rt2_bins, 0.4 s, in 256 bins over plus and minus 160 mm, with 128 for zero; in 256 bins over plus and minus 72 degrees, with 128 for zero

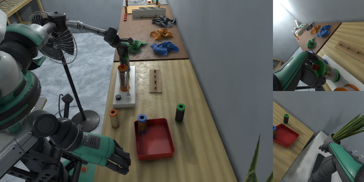R 421 -251 304, 0 0 -100, 100 0 0, 96, tips 15 -12 123, 21 106 124, 4 106 125, -13 107 122, -28 104 102. L 424 478 194, -1 0 -100, -31 -95 0, 50, tips 16 -14 125, 21 -80 126, 4 -78 125, -12 -71 122, -27 -74 109. Base. Camera 532 -521 806, -3 75 -66, 100 0 -4

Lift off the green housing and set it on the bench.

0 128 128 128 128 128 128 0 128 128 128 128 128 128 128 128 128 128 128 128 128 128 128 129 128 183 128 128 107 163 128 123 126 128 130 128 128 129 127 128 128 128 128 128 128 128 128 128
